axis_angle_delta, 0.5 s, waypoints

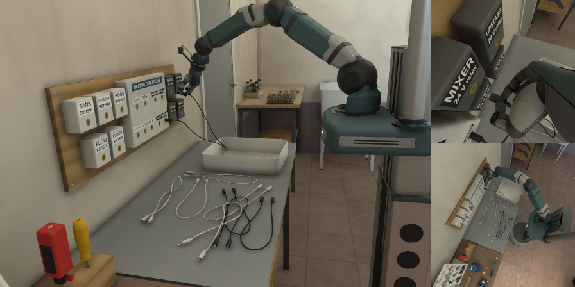R 744 -255 351, 52 43 -74, 1 -87 -49, 2, tips 18 34 106, 18 57 108, 7 45 63. Base. Camera 173 1135 566, 28 -92 -28, -96 -28 -5

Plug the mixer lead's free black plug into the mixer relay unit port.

position: 0.7 0.0 0.0; rotation: -0.47 -0.85 -0.25 0.4; gripper: 0.0; thumb: 0.0 0.5 -0.3; index: 0.1 -0.7 -0.4; middle: 0.0 0.0 0.0
base: 0.0 0.0 0.0
